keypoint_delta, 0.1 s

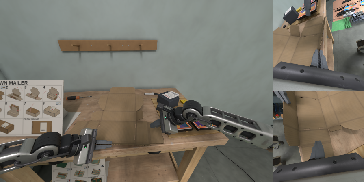R 83 379 343, -57 74 35, 5 -39 92, 0. L -124 404 259, 68 61 41, -2 57 -82, 3. Base. Camera 1331, 0 47 88, 100 0 0

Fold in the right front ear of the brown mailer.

R515515453499499497499499497 L501503500499501502498507495 B500500500
